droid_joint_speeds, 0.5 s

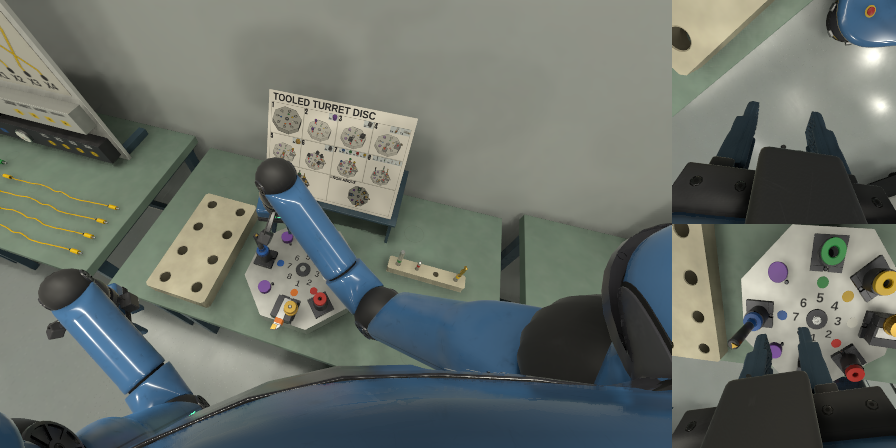R joints -31 23 99 0 -113 45, 511 41 1067, 14 8 -99, -25 -96 -11, 30. L joints 35 3 110 0 -112 -111, 375 424 972, 0 0 -100, -97 -25 0, 52. Torso joints 807. Base. Head -11 58. Camera 97 -13 1718, 52 -10 -85, -20 -98 0

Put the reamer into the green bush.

[0.45, -0.39, 0.22, 0.01, 0.01, -0.45, 0.68, 0.00, 0.00, 0.01, 0.00, 0.00, 0.00, 0.45, 0.000, 0.000, 0.000, 0.000, 0.00, 0.00]
